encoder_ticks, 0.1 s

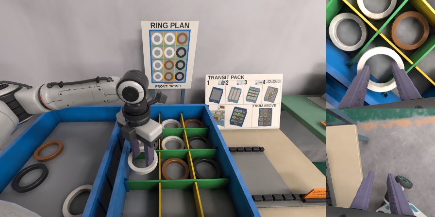R joints 110 84 -96 111 -83 102 -79, 370 -430 955, 0 0 -100, -96 -29 0, 28. L joints 78 58 -74 123 88 -99 54, 376 235 884, 0 0 -100, -18 -98 0, 48. Torso joints 307. Base. Camera 148 41 1292, 72 38 -58, 47 -89 0
3303,3002,953,3309,1101,3209,1146,28,2936,2705,1208,3449,3047,926,2664,48,307,0,0,2048

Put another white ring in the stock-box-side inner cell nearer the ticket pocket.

3302,3002,953,3308,1101,3209,1146,28,2886,2709,1182,3450,2988,971,2658,51,307,0,0,2048
